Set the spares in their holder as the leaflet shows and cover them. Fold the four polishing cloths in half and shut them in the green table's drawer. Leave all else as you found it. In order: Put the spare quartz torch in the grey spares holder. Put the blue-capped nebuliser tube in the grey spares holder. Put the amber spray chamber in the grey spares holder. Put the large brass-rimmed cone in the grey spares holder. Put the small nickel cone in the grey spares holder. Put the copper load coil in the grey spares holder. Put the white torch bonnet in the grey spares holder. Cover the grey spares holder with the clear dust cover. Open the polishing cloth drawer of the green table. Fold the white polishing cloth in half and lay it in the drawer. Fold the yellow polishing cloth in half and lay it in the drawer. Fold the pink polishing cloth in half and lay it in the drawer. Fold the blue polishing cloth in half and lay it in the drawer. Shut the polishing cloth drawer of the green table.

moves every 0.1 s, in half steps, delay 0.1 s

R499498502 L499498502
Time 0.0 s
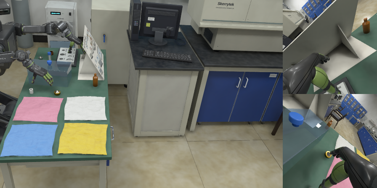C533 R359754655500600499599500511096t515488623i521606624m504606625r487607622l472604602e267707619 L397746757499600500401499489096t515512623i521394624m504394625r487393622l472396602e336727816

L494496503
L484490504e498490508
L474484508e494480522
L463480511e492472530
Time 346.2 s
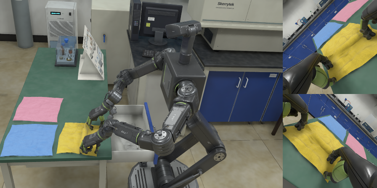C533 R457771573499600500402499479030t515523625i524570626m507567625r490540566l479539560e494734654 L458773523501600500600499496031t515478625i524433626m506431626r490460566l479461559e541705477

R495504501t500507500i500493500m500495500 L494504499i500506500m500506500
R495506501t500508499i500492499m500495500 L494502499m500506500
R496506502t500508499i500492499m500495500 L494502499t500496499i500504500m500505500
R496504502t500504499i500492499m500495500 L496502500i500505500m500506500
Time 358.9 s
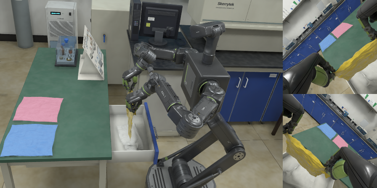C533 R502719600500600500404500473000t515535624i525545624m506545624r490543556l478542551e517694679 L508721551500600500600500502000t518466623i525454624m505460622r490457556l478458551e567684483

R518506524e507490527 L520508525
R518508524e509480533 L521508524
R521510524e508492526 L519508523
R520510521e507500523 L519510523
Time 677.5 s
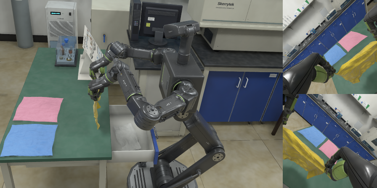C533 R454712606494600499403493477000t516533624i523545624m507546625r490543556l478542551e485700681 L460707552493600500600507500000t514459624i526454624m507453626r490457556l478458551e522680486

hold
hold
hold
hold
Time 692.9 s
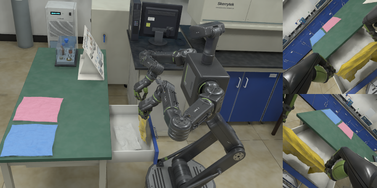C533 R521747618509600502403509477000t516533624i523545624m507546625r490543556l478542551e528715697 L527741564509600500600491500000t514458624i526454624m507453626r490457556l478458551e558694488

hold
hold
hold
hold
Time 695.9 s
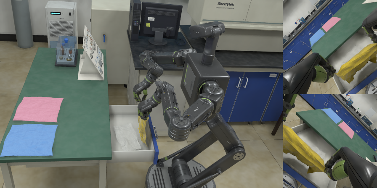C533 R520752618508600502403508477000t516533624i523545624m507546625r490543556l478542551e529717697 L526743564508600500600492500000t514458624i526454624m507453626r490457556l478458551e558694488

R482520499500500504500 L482518499500500504500
R482520499 L482518499500500504500
R482518499498500503500 L482518499
R482518499 L482518499500500504500
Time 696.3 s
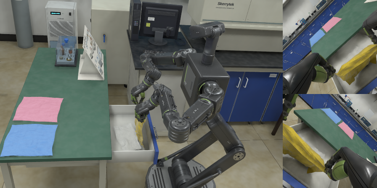C533 R516756618505600502403506477000t516533624i523545624m507546625r490543556l478542551e530719698 L522747564506600500600494500000t514458624i526454624m507453626r490457556l478458551e559697488

R482518499498500503500 L482518499
R482518499 L481516496501500503500
R482516499501500503500e500500500 L480516498501500503500
R482514499501500503500e498498499 L482514499
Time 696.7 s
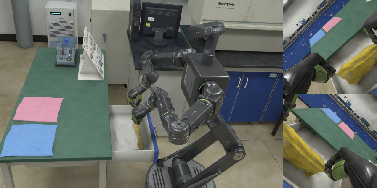C533 R512760617504600500403504477000t516533624i523545624m507546625r490543556l478542551e531721699 L518751564504600500600496500000t514458624i526454624m507453626r490457556l478458551e559700488

R485512498 L487512499
R488510500499500502500 L489508498501500503500
R494506499 L493504500
L497502501
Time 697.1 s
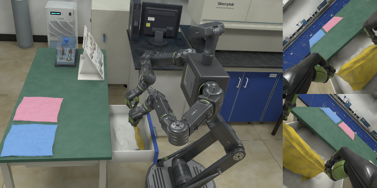C533 R507764617502600501403502477000t516533624i523545624m507546625r490543556l478542551e531721699 L513755563502600501600498500000t514458624i526454624m507453626r490457556l478458551e559701489

R500498500
hold
hold
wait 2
R497498501 L498498499
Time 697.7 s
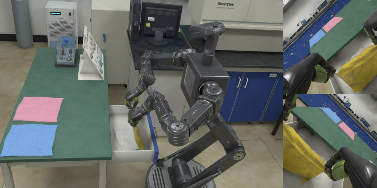C533 R507764617502600500403502477000t516533624i523545624m507546625r490543556l478542551e532721699 L513755563502600501600498500000t514458624i526454624m507453626r490457556l478458551e559702489

R493498500499500502500 L494498499499500502500
R489498498 L489496498
R485498498 L485496498
R480498498501500503500 L480496498499502502500
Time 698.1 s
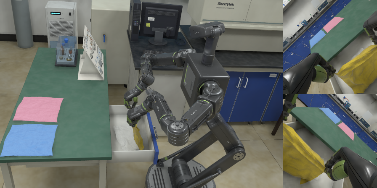C533 R505764616501600500403501477000t516533624i523545624m507546625r490543556l478542551e532721699 L511755563502600500600498500000t514458624i526454624m507453626r490457556l478458551e558702489

R478498499 L476498498
R476498498499500502500 L476498498499500502500e493492505
R476498498499500502500 L476498498
R478500499500500504500 L478498499500500504500
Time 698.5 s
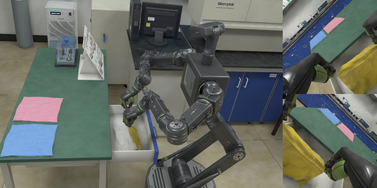C533 R499764616500600500403500477000t516533624i523545624m507546625r490543556l478542551e531721698 L505755562501600500600499500000t514458624i526454624m507453626r490457556l478458551e557701490

R478500499 L478500499
R478502499 L477502496500500504500
R476502498498500503500 L479502497
R479504500 L480502498
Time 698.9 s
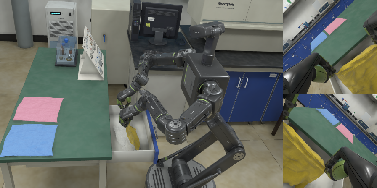C533 R494765615498600500403498477000t516533624i523545624m507546625r490543556l478542551e530721697 L500756561498600500600502500000t514458624i526454624m507453626r490457556l478458551e556701491

R484504500 L482502499501500503500
R487502499501500503500 L487502499
R491500499 L493502500
L498500499
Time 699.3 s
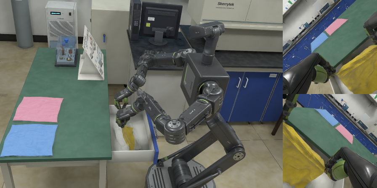C533 R490766615497600499403497477000t516533624i523545624m507546625r490543556l478542551e530721697 L496757561497600500600503500000t514458624i526454624m507453626r490457556l478458551e555702491

R502498501499500502500
hold
hold
hold
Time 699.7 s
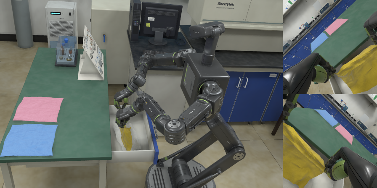C533 R489766615496600499403496477000t516533624i523545624m507546625r490543556l478542551e530721697 L496757561497600500600503500000t514458624i526454624m507453626r490457556l478458551e555702492

hold
hold
L501498498
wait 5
R500502500 L500502500499500502500
R498506499 L498506499
R497512498499500502500 L496510500501500503500
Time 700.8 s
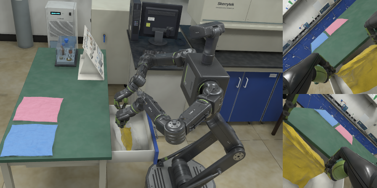C533 R489766615496600499403496477000t516533624i523545624m507546625r490543556l478542551e530721697 L495757561496600500600504500000t514458624i526454624m507453626r490457556l478458551e555702491

R495516497e499502497 L496514500501500503500
R495518497501500503500 L494518499500500504500
R495520497500500504500 L494522499
R498524496 L495524497501500503500
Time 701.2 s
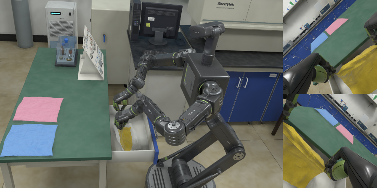C533 R488769614495600499403495477000t516533624i523545624m507546625r490543556l478542551e530722696 L494761561494600500600506500000t514458624i526454624m507453626r490457556l478458551e556704492

R499522497 L497522498
R498522499 L497524498e498506503
R498522499 L498524499
R501522498 L499524497
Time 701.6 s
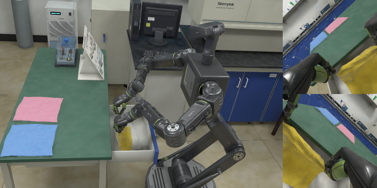C533 R487775613494600499403494477000t516533624i523545624m507546625r490543556l478542551e531725695 L493766560493600500600507500000t514458624i526454624m507453626r490457556l478458551e556707492

R501522498 L502526497
R501522498 L501526498
R501518498 L501524498
R504516498 L504522498
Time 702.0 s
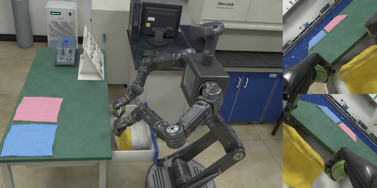C533 R486780613494600499403494478000t516533624i523545624m507546625r490543556l478542551e532728694 L492772559493600500600507500000t514458624i526454624m507453626r490457556l478458551e556710493

R506516497 L506520497
R510514499 L511520497
R514510499500500500500 L515520497500498500500
R519508499 L520518498
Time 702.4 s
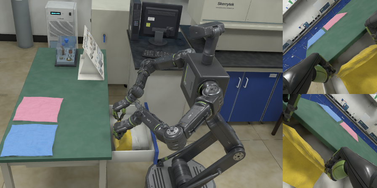C533 R487784612494600499403494477000t516533624i523545624m507546625r490543556l478542551e533730693 L493777559493600500600507500000t514458624i526454624m507453626r490457556l478458551e557713493

R521508500501500498500 L522516499501500498500
R519510499e498500499 L522518499499500497500
R517510498499500497500e499500497 L520518498
R517508498499500497500 L520518498499500497500
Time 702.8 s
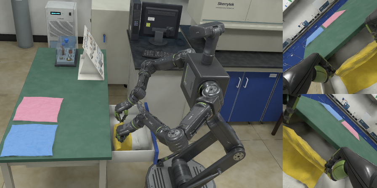C533 R491787612495600499403495478000t516533624i523545624m507546625r490543556l478542551e534731693 L497782558494600500600506500000t514458624i526454624m507453626r490457556l478458551e559715492

R517508498 L520518498
R517508498501500498500 L519518499501500498500
R517508498502500497500 L521516500501500498500e504502498
R517506498 L519514499499500497500
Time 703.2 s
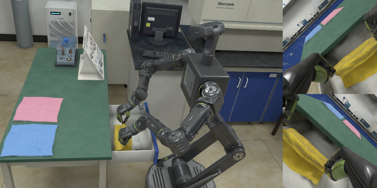C533 R494789612496600499403496478000t516533624i523545624m507546625r490543556l478542551e534732693 L502786558496600500600504500000t514458624i526454624m507453626r490457556l478458551e561717491

R514506499501500498500 L514512499499500497500
R512504500 L512510500
R507502500 L510504499
R504498500498500499500
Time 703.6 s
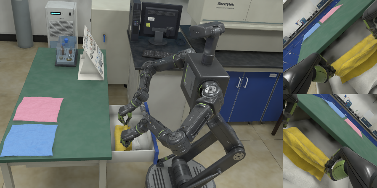C533 R497791611498600500403498478000t516533624i523545624m507546625r490543556l478542551e535733693 L505790557498600500600502501000t514458624i526454624m507453626r490457556l478458551e562718491

R502498501
hold
hold
hold
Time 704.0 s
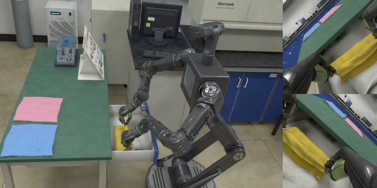C533 R498791611499600499403498478000t516533624i523545624m507546625r490543556l478542551e535733693 L505790557498600500600502501000t514458624i526454624m507453626r490457556l478458551e562718491

R504498500 L504500500501500498500
R507498500 L507500500
R512498500501500498500 L512500500
R513500501 L515502502499500497500
R514500499 L516504500
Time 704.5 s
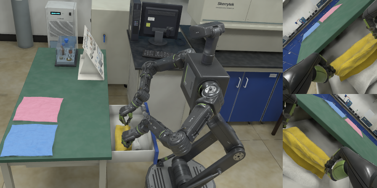C533 R499791611499600500403499478000t516533624i523545624m507546625r490543556l478542551e535734693 L507790557498600500600502500000t514458624i526454624m507453626r490457556l478458551e563718491

R514502499501500498500 L516506500
R514502499 L514508499501502498500
R514502499 L514508499
R514504499 L514510499
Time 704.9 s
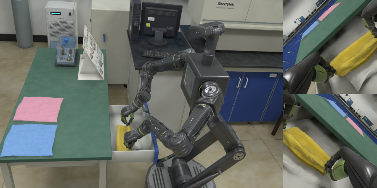C533 R502792611500600500403500478000t516533624i523545624m507546625r490543556l478542551e536734693 L510792557500600500600500500000t514458624i526454624m507453626r490457556l478458551e564719490

R514506499 L513512501
R510508499 L511514502
R507510500 L506516501
R504510500 L503516502
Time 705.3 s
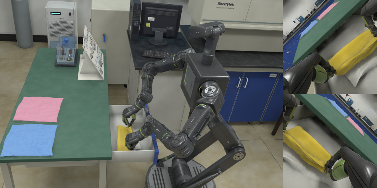C533 R504793611500600500403500478000t516533624i523545624m507546625r490543556l478542551e537736693 L512795557500600500600500500000t514458624i526454624m507453626r490457556l478458551e565720490

R502510501 L502514501
R498510499 L500512500
R497508498 L497512501
R498506499 L497508501
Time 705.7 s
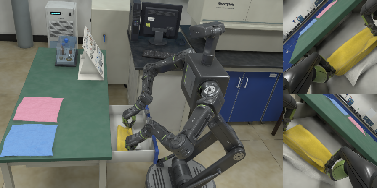C533 R504796611500600500403500478000t516533624i523545624m507546625r490543556l478542551e538737692 L512798557501600500600499500000t514458624i526454624m507453626r490457556l478458551e566722491

R497504501 L498504499
L500502500
hold
hold
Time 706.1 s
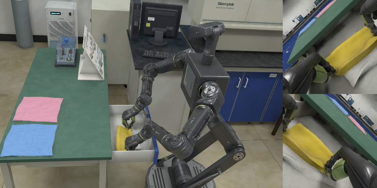C533 R504797610500600500403500478000t516533624i523545624m507546625r490543556l478542551e538737692 L512800557501600500600499500000t514458624i526454624m507453626r490457556l478458551e565723491

hold
Rt501520493i498494497m498493495r500500501 Lt504475489i494510496m498511493r500500501l500500501
Rt500510497i501507502m499504499r500500503l501498502 L500498500t503489495i497500499m499500497r500501502l501501503
Rt499499500i501516502m500515501r500498507l501498505 Lt502505499i499489501m501489499r500501505l501502507
Rt499493500i501518501m500517500r500497508l501498507 Lt502511500i500485501m500488499r500502505l500502505
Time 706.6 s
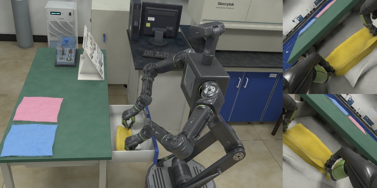C533 R504797610500600500403500478000t516535623i524549625m508550624r490543558l479540552e538737692 L512800557501600500600499500000t514458624i524452625m506450625r490458558l478459553e565723491

Ri500515500m499515501r500498506l500499506 Li501486500m500488501
Rt500494501r500499503 Li500491500r500500502l500500502
Ri499503500m499503501r500500502 Lr500500502
Lr500500502l501500502
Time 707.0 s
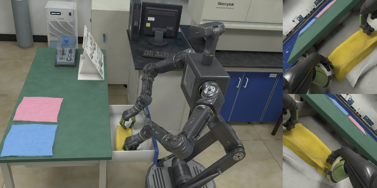C533 R504797610500600500403500478024t515527624i524567626m507567625r490540565l479539559e538737692 L512800557500600500600500500017t515469624i524437625m506437625r490459562l478461558e565723491

R499498502 Lr500500502
R497498501e494492499 Lr500500502
Rm500499499
R498498499 L500498500r500501501
R498500499 Lr500501501
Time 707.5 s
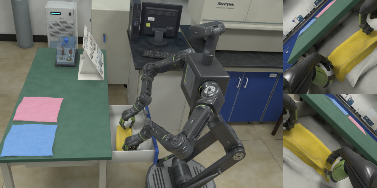C533 R503797610500600500403500478025t515527624i523567626m506567626r490540566l479539559e537736691 L511800557500600500600500500018t515470624i524436625m506437625r490459565l479461559e565723491

R497498501
R497498501 L500498500
Ll500500501
R500498500
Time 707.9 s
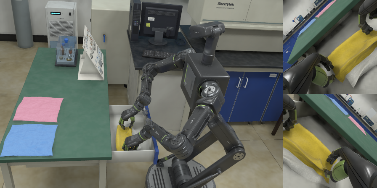C533 R502797610500600500403500478024t515527624i523567626m506566625r490540566l479539559e537736691 L511800557500600500600500500018t515470624i524436625m506437625r490460566l479461559e565723491

hold
hold
R502492501 L500494500
R502486501m500501500 L501488498t500501500m500499500
R501480503500498500500 L502480497499498502500e496486495
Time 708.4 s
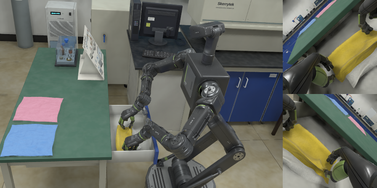C533 R502796610500600500403500478024t515527624i523567626m506566625r490540566l479539559e536736691 L511800557500600500600500500018t515470624i524436625m506437625r490460566l479461560e565723491

R501476503t500499500i500501500 L503476495
R500470504 L501472494
R501466505 L501468494t500501500i500499500m500499500l500501500
R502466504 L499466497
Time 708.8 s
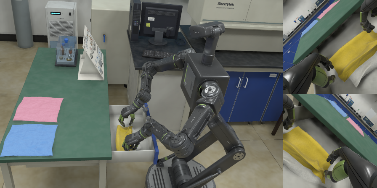C533 R502791611500600500403500477026t515526625i524567626m506567625r490540566l479539559e536734693 L511795556500600500600500500019t515471624i524436625m506436625r490460566l479461560e565720490

R502466501m500501500 L498466499i500499500m500499500
R499466502 L497466498
R499468502 L497466501t500501500i500499500m500499500l500499500
R501470503 L497464501
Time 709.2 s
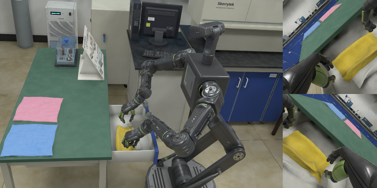C533 R502784611500600500403500477026t515526624i524568626m506568625r490540566l479539559e535732694 L510787555500600500600500500021t515471624i524435625m506435625r490460566l479462560e566716488

R501468503e491484504 L496464500i500499500m500499500
R501468503e489482503 L496466500
R499468502t500499500i500501500 L496464500t500501500i500499500
R500466500 L496464500
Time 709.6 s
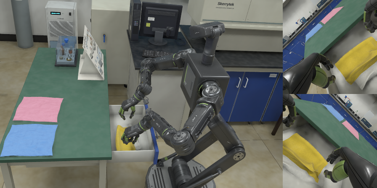C533 R502778612500600500403500477027t515526624i524568626m506568625r490540566l479539559e533729694 L509780555500600500600500500023t515472624i524434625m506434625r490460566l479461560e565713487

R499468502 L497466501i500499500m500499500e494480499
R499468502 L496466502e491476499
R498466503 L495466504t500501500
R496466502 L495466504
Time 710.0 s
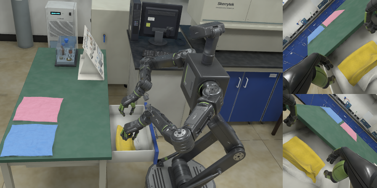C533 R501771612500600500403500477028t515525624i524569626m506568625r490540566l479539559e531726695 L508773555500600500600500501025t515473624i524433625m506433625r490460566l479461560e564709486

R496466502 L495466504t500501500i500499500m500499500
R496464502499498502500 L493464505500498500500
R496466502 L493466508t500501500
R495470501 L494470506
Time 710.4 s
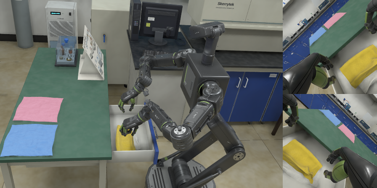C533 R500763612500600500403500476028t515525624i524569626m506568625r490540566l479539559e530723695 L506766556500600500600500501026t515474624i524432625m506432625r490460566l479461560e563706486

R496474502 L495474504
R497478501 L498480503
R497484501500498500500 L498484503
hold
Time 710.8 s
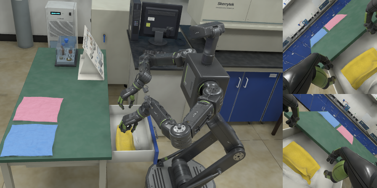C533 R499758613500600500403500476028t515525624i524569626m506568625r490540566l479539559e529720695 L505761557500600500600500501027t515474624i524432625m506432625r490460566l479461560e561704487

R502496501
hold
R502498501
hold
B506497500
B517491499
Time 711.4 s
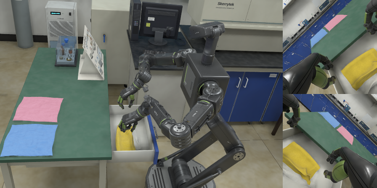C533 R499758613500600500403500475028t515525624i524569626m506568625r490540566l479539559e529720695 L505760557500600500600500501027t515474624i524432625m506432625r490460566l479461560e561703487

B529484499
L492502507498500499500 B539479499
B547476499
B551474498
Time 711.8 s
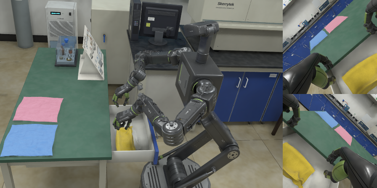C533 R488758617499600500403499475028t515525624i524569626m506568625r490540566l479539559e517720700 L493760562500600500600500501027t515474624i524432625m506432625r490460566l479461560e549703492

B552473498
B550474499
B546476499
B538480499
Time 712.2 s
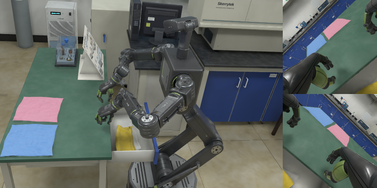C533 R466758626500600500403500476028t515525624i524569626m506568625r490540566l479539559e494720709 L471761570500600500600500501027t515474624i524432625m506432625r490460566l479461560e524703501

L505496499 B528485499
B517491499
hold
hold
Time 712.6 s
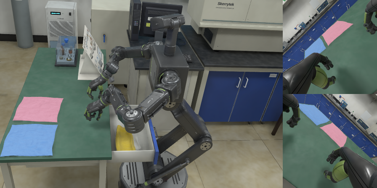C533 R449758633500600500403500476028t515525624i524569626m506568625r490540566l479539559e480720715 L454761577500600500600500500027t515474624i524432625m506432625r490460566l479461560e510703506

hold
hold
hold
hold
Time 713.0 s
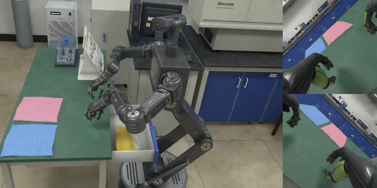C533 R450758632499600500403499476028t515525624i524569626m506568625r490540566l479539559e480720715 L456760576500600500600500500027t515474624i524432625m506432625r490460566l479461560e510703506

hold
hold
hold
hold
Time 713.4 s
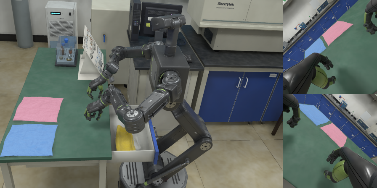C533 R449758632500600500403500476028t515525624i524569626m506568625r490540566l479539559e480720715 L455761577500600500600500500027t515474624i524432625m506432625r490460566l479461560e510703506

R492496502 L492496502
R480494502 L482494503
R467494504 L472492504
R460492505 L462492506
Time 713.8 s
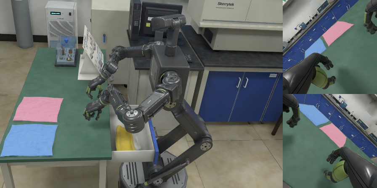C533 R447757633500600500403500476028t515525624i524569626m506568625r490540566l479539559e480719715 L453760577500600500600500500027t515474624i524432625m506432625r490460566l479461560e509703507

R450490506 L453492505
R446492505m500501500 L448492506
R443494506 L445492507
R443494506 L444492509i500499500m500499500
